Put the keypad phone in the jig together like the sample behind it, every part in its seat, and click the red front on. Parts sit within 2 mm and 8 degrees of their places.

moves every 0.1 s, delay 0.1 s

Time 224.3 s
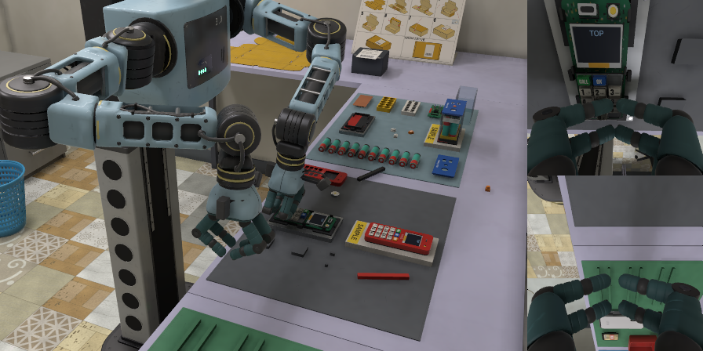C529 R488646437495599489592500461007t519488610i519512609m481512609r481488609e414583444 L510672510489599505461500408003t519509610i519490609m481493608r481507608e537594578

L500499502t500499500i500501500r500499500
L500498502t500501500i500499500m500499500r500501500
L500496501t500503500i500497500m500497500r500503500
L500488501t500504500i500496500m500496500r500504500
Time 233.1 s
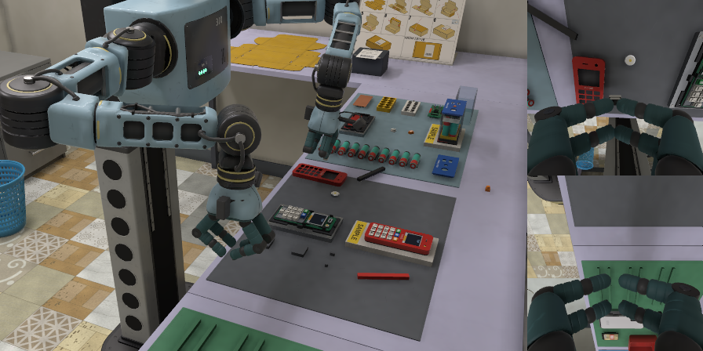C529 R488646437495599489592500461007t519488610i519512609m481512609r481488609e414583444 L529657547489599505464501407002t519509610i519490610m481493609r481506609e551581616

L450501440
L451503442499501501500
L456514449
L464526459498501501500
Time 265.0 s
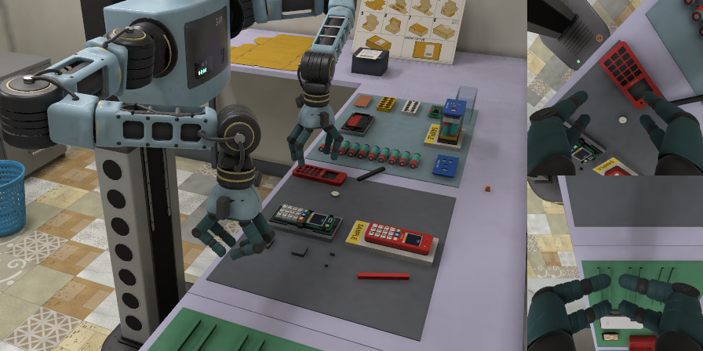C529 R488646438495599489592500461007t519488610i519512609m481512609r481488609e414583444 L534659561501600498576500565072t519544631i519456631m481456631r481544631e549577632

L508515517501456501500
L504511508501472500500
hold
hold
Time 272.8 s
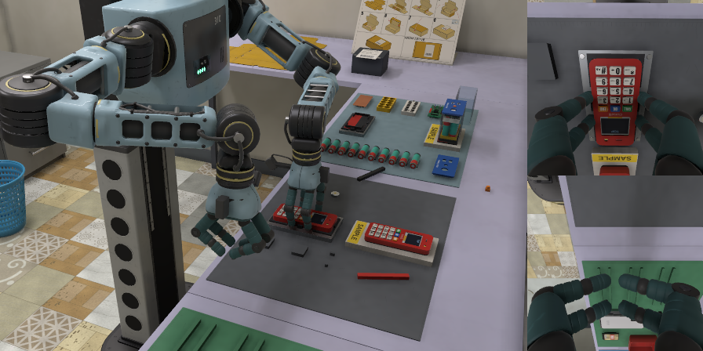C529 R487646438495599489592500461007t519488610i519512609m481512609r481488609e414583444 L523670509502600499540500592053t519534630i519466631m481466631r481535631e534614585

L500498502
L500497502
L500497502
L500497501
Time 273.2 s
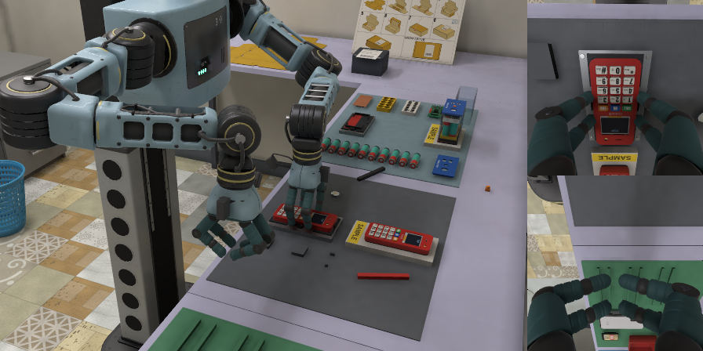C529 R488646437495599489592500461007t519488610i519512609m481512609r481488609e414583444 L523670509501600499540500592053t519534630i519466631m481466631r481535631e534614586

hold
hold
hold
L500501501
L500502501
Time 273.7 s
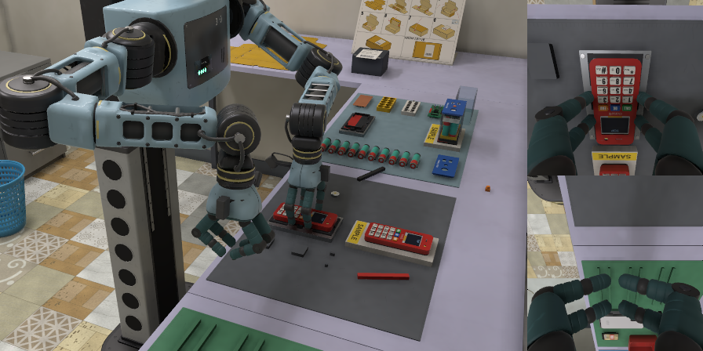C529 R487646437495599489592500461007t519488610i519512609m481512609r481488609e414583444 L523670509501600499540500592053t519534630i519466631m481466631r481535631e534614586

hold
L500501501
hold
hold
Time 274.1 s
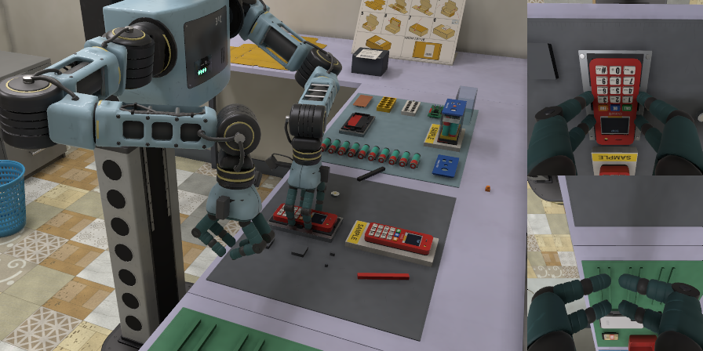C529 R488646437495599489592500461007t519488610i519512609m481512609r481488609e414583444 L523670509501600499540500592055t519535630i519464631m481464631r481536631e534614586

Lt500489498i500517497m500517497r500483497
Lt500499500i500499500m500499500r500499500
Lt500502500i500498500m500498500r500502500
Lt500504500i500496500m500496500r500504500
Lt500507500i500494500m500494500r500507500
Lt500507500i500494500m500494500r500507500
L499500502t500504500i500496500m500496500r500504500
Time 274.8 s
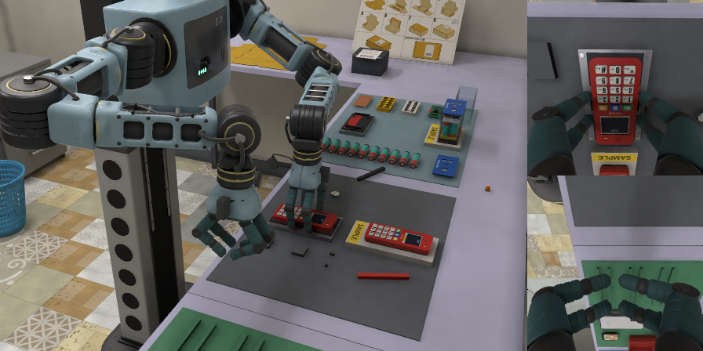C529 R488646437495599489592500461007t519488610i519512609m481512609r481488609e414583444 L524670509501600499540500592066t519541631i519459631m481459631r481541631e534614586

hold
L499496502
L499489501
L500478501
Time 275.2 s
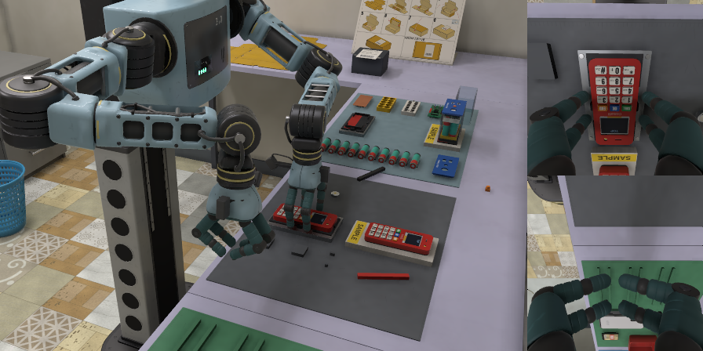C529 R488646437495599489592500461007t519488610i519512609m481512609r481488609e414583444 L523669509501600499540500592069t519543631i519458631m481458631r481542631e534614586

L500467501
L500459501
L499456501
L499459501
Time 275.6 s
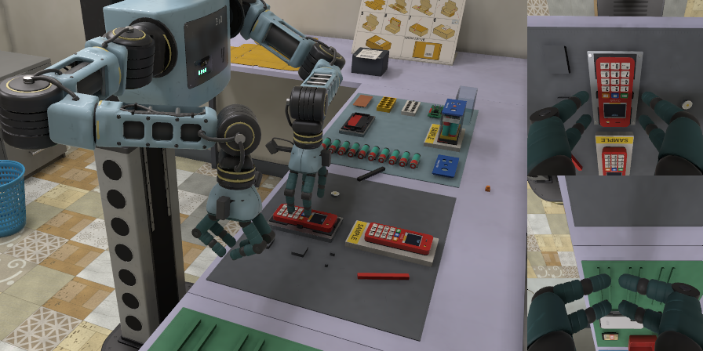C529 R488646437495599489592500461007t519488610i519512609m481512609r481488609e414583444 L524657509502600499540500592069t519543631i519458631m481458631r481542631e536609585

L499466501
L499477502
L500487502
hold
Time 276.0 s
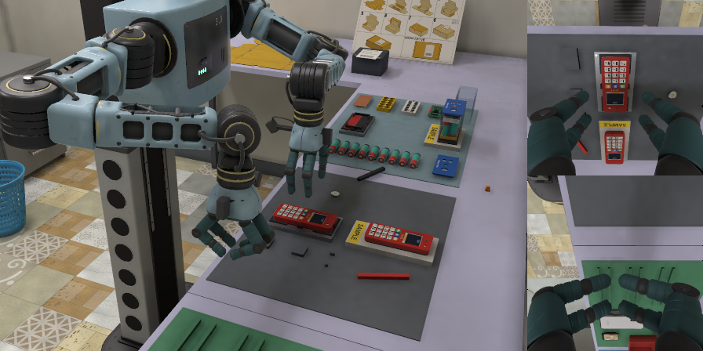C529 R488646437495599489592500461007t519488610i519512609m481512609r481488609e414583444 L523648509502600499540500592069t519543631i519458631m481458631r481542631e537606584

hold
L499500501
hold
hold
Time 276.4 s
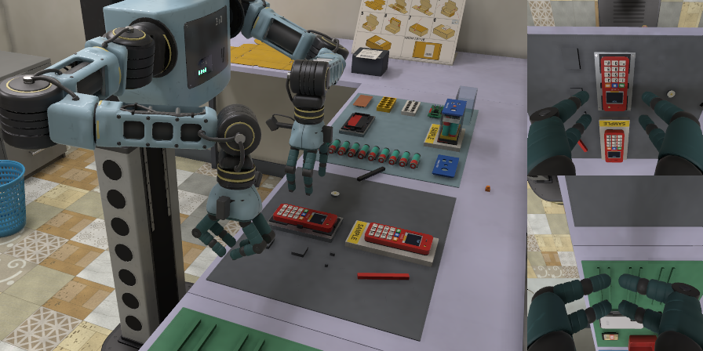C529 R488646437495599489592500461007t519488610i519512609m481512609r481488609e414583444 L523648509501600499540500592069t519543631i519458631m481458631r481542631e537606584

hold
hold
hold
hold
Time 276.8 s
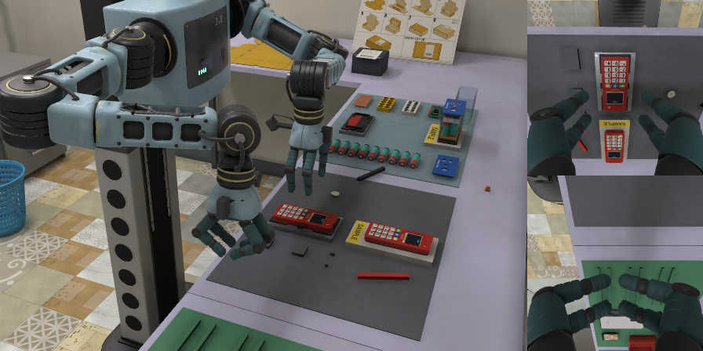C529 R488646437495599489592500461007t519488610i519512609m481512609r481488609e414583444 L523648509501600499540500592069t519543631i519458631m481458631r481542631e537606584

done
